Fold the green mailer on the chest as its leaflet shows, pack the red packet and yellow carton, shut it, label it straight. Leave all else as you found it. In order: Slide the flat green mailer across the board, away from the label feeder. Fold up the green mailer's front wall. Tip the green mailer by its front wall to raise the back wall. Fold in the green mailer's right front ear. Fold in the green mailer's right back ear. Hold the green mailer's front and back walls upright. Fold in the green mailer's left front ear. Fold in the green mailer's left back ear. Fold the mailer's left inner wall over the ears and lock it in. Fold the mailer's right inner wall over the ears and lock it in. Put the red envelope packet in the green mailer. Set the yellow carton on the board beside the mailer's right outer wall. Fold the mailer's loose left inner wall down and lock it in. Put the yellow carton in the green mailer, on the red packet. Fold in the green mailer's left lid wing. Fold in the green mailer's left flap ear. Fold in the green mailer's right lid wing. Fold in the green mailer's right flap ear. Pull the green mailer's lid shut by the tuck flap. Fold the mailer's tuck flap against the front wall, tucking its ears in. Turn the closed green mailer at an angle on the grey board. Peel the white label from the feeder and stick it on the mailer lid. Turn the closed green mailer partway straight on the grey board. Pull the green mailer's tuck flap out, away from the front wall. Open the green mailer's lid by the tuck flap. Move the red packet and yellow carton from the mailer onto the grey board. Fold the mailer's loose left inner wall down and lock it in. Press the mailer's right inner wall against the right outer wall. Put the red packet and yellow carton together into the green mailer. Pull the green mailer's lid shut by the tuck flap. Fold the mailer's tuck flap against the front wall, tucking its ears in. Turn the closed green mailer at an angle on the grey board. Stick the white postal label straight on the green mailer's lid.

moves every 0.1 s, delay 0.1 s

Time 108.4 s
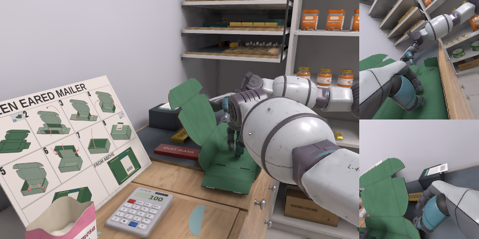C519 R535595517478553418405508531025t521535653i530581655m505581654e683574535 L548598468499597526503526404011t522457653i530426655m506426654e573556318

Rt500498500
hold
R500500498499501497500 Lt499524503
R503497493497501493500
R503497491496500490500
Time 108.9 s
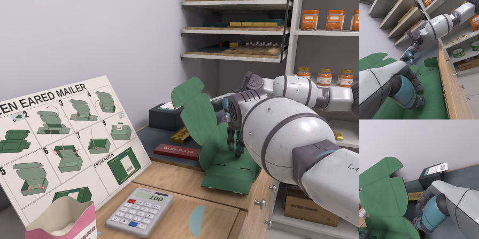C519 R535594516479553418406513532026t521534653i530581655m505581654e684573536 L548597468499597526503526403011t522457653i530426655m506426654e573556318

R500500491495500488500
R498503493494500487500t501499500
R497504493494501486500
R497504493494501486500t502499500
R496504492494501487500
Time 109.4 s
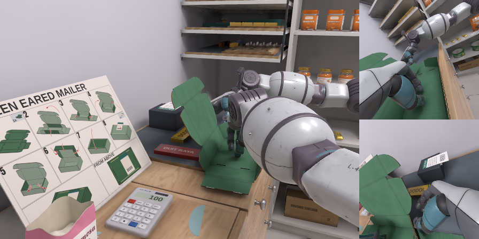C519 R536595511490547413412536530026t520535653i530581655m505581654e678570538 L548597468499597526503526403011t522457653i530426655m506426654e573556318

R495503488495501490500
R492503481495501495500
R495503477497501503500t502503501i500496500m500497501
R502503479499502512500t501502500i500498499m501500500
R508502483500502518500t501505499i500496499m500499500 Lt498524503
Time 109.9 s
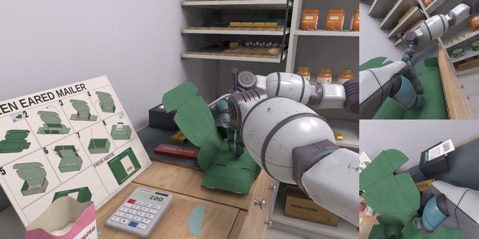C519 R535595503489542410413540529023t521536653i530579655m506579655e678573535 L548598468499597526503526403011t522457653i530426655m506426654e573556318

R510502485500502520500t501506498i500496499m500498499
R508502486500502519500i500495499
R504503485500501517500t500504499i500495499
R502504485500501516500t500504500i500495499m500498500
R501504485501501516500
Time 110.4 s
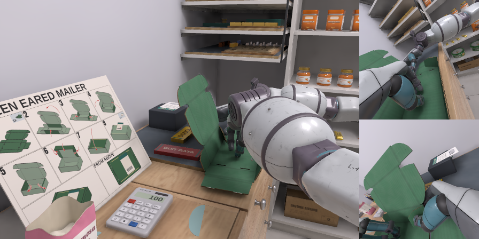C519 R538595496475537411406511531014t522542652i530575654m506577654e689583524 L548598468499597526503526403011t522457653i530426655m506426654e573556318

Rt500501500i500499500m500499500
R499500502501500500500t500498500i500501500m500501500
R498498511501500492500t500497500i500502500m500502500 Lt499524503
R498497515501499488500t500497500i500502500m500503500
R498498516501499487500i500502500
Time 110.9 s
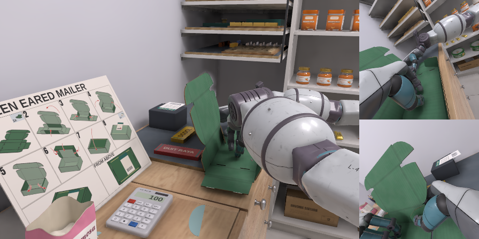C519 R539595497475539411406511532017t522540652i530577654m506578654e690582526 L548598468499597526503526404011t522457653i530426655m506426654e573556318

R497499517502499487500t500498500m500502500
R496500518504499487500t500495500i500505500m500505500
R495499519504498487500t500488500i500511500m500509500
R497499518505498492500t500487501
R500499518507499500500t500492501m500505501
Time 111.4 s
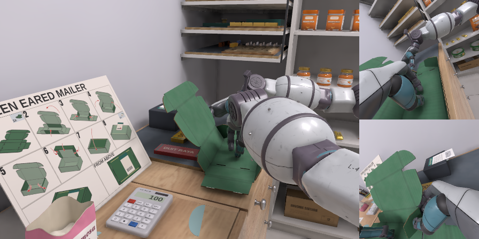C519 R538594506486547413409528530038t521529652i530587654m506587654e683574536 L548598468499597526503526403011t522457653i530426655m506426654e573556318

R503499518508499506500t500498501
R504497518508499508500e512496508
R504499515506499507500
R501500508
hold
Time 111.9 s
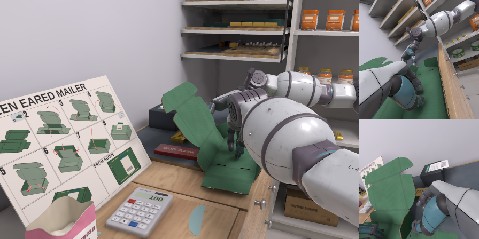C519 R540593514482555419406515531042t521527653i530589654m506589655e687572539 L548598468499597526503526403011t521457653i530426655m506426654e573556318

hold
hold
hold
R515502500498500505500t500499500i500501501m500502500 L500516498
R531502499496500510500t500495500i500505501m500505500 L500518498t498523503
R542504499494501513500 L500520498
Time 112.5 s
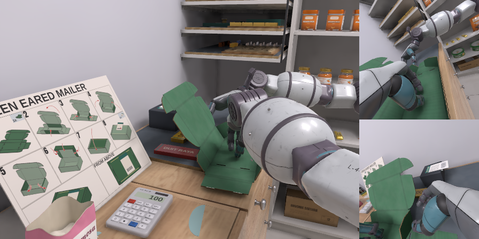C519 R543593514479553418406512531043t521526653i530590655m506590655e695574537 L548598468499597526503526404011t522457653i530426655m506426654e573556318

R538502500494501513500i500503500 L500522498
R524503500495500508500
L499522499
R498502500 Lt499526504
hold
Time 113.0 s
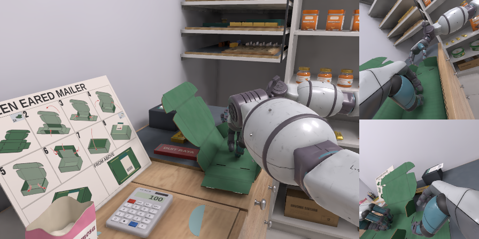C519 R556593513471544415405500532051t521522653i530594655m506594655e707578532 L548598467499597526503526403009t522455651i530426655m506426654e573556318

hold
R498501501500500500500
Rt500496500i500503500m500504500 Lt498527505
Rt500493500i500507500m500507500
Rt500490500i500510500m500510500
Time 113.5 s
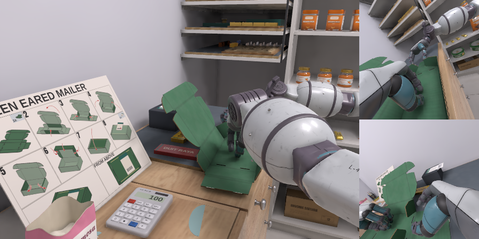C519 R556593513471544415405500532055t521520653i530596655m506596655e707578532 L548598467499597526503526403009t522456652i530426655m506426654e573556318

Rt500489500i500511500m500511500
Rt500489500i500511500m500511500 Lt498528504
Rt500489500i500511500m500511500
Rt500489500i500511500m500511500
Rt500488500i500511500m500511500 Lt498528504
